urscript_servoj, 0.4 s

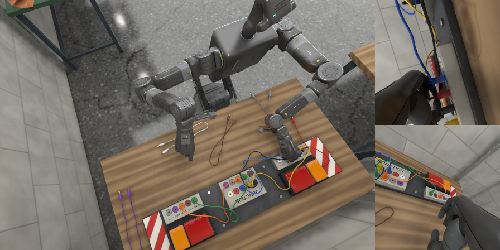R joints 131 87 -87 112 -102 96 -138, 422 -469 1043, 0 0 -100, 92 -38 0, 15, tips 17 26 107, 17 68 108, 6 43 74, -10 40 66, -22 39 59. L joints 106 6 -110 87 25 -84 37, 647 21 899, 58 69 -43, -78 63 -5, 0, tips 17 -38 105, 19 -56 106, 6 -44 68, -10 -41 60, -22 -40 54. Torso joints 186. Base. Camera 552 -508 1781, -30 9 -95, 40 91 -4
servoj([2.2831, 1.5187, -1.5195, 1.9481, -1.7870, 1.6674, -2.4029]) # right
rq_move(216) # right
set_thumb([0.017, 0.026, 0.107]) # right
set_index([0.017, 0.068, 0.108]) # right
set_middle([0.006, 0.043, 0.074]) # right
set_ring([-0.010, 0.040, 0.066]) # right
set_little([-0.022, 0.039, 0.059]) # right
servoj([1.8451, 0.0979, -1.9250, 1.5225, 0.4399, -1.4630, 0.6378]) # left
rq_move(255) # left
set_thumb([0.017, -0.038, 0.105]) # left
set_index([0.019, -0.056, 0.106]) # left
set_middle([0.006, -0.044, 0.068]) # left
set_ring([-0.010, -0.041, 0.060]) # left
set_little([-0.022, -0.040, 0.054]) # left
set_torso([0.186])
set_base([0.000, 0.000, 0.0000])

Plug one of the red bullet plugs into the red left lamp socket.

servoj([2.2835, 1.5190, -1.5189, 1.9506, -1.7874, 1.6682, -2.4009]) # right
set_thumb([0.017, 0.025, 0.107]) # right
set_little([-0.021, 0.039, 0.059]) # right
servoj([1.8394, 0.0914, -1.9320, 1.5248, 0.4398, -1.4661, 0.6389]) # left
rq_move(209) # left
set_thumb([0.017, -0.025, 0.106]) # left
set_index([0.017, -0.069, 0.108]) # left
set_middle([0.006, -0.044, 0.078]) # left
set_ring([-0.010, -0.041, 0.065]) # left
set_little([-0.021, -0.039, 0.059]) # left
set_base([0.000, 0.000, -0.0001])
